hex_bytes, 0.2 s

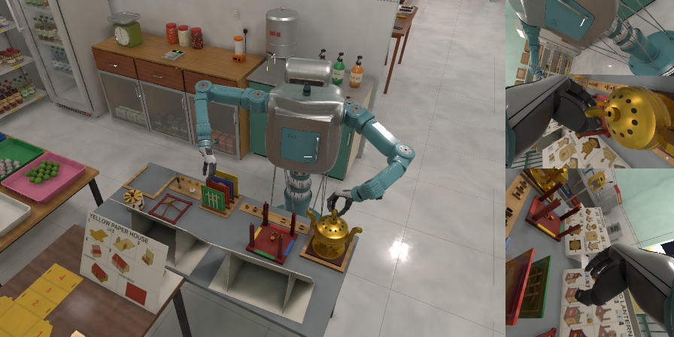R -227 1154 1320, -24 91 -33, 49 -18 -85, 44, tips 15 17 124, 21 76 126, 4 76 126. L 350 1151 1079, -33 92 -21, 56 1 -83, 23, tips 15 -26 124, 21 -64 125, 4 -64 125. Base. Camera 1404, 0 64 77, 100 1 0

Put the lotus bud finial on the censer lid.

8008008008008008008BA80080080080080080080080080081080B83B80C8067FAEA0800800800800800800800800800800800800
